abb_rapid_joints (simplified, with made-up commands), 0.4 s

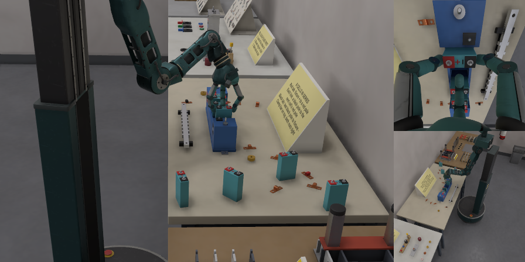R joints -53 13 101 -38 -98 -119, 364 268 133, -1 0 -100, -95 33 1, 49, tips 0 -39 153, 35 20 153, -17 10 148. Torso joints 777. Base. Camera 495 -1419 856, -12 89 -44, 99 15 3
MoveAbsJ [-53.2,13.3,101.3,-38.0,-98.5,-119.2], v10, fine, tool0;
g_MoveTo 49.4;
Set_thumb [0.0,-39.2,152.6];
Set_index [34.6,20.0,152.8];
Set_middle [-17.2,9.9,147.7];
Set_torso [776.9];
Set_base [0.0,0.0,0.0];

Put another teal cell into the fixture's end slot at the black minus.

MoveAbsJ [-53.3,11.9,96.1,-37.7,-93.2,-114.9], v100, fine, tool0;
g_MoveTo 34.5;
Set_thumb [0.0,-24.2,148.5];
Set_index [14.7,9.0,146.8];
Set_middle [-17.1,9.7,147.7];
